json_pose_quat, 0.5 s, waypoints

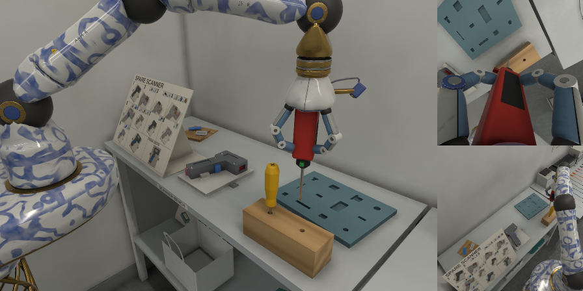R 465 -422 1035, 0 3 -100, -92 -40 -1, 43, tips 0 -32 134, 24 12 131, -25 18 134. Base. Camera -13 -743 1303, 57 71 -42, 77 -64 -5
{"arm": {"position": [0.465, -0.422, 1.035], "rotation": [0.010, -0.837, 0.547, 0.007], "gripper": 0.043, "thumb": [0.000, -0.032, 0.134], "index": [0.024, 0.012, 0.131], "middle": [-0.025, 0.018, 0.134]}, "base": [0.000, 0.000, 0.000]}

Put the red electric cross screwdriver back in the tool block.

{"arm": {"position": [0.420, -0.461, 1.024], "rotation": [0.009, -0.722, 0.691, 0.004], "gripper": 0.029, "thumb": [0.000, -0.009, 0.121], "index": [-0.001, -0.005, 0.110], "middle": [0.004, 0.002, 0.112]}}
